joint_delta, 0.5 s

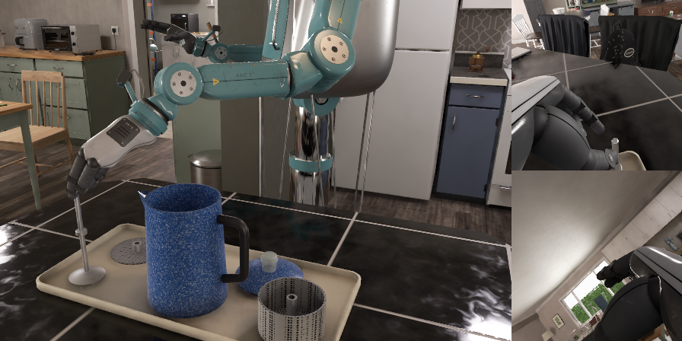R joints -23 23 6 115 33 17 68, 421 -305 368, 77 62 14, 54 -76 35, 96, tips 15 -12 123, 21 106 124, 4 106 125. L joints 19 36 0 68 22 -43 66, 554 522 174, 49 -28 -82, -49 -87 0, 13, tips 15 -27 124, 16 -66 125, 6 -44 74. Torso joints 590. Base. Camera 427 1252 448, -19 -92 -34, -98 20 0

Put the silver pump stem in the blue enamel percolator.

L527477487446483533494499t500500500i500500500m500499500
